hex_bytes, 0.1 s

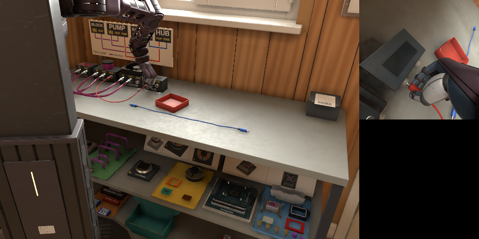R -149 551 1357, -32 94 11, 85 34 -41, 8, tips 13 28 105, 20 48 105, 5 48 105, -8 36 47, -18 35 43. Base. Camera 592, 1 48 88, 100 -2 0

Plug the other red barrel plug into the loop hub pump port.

80E7FD802800800800FFF800800800800800800800800800800800800800800800800800800
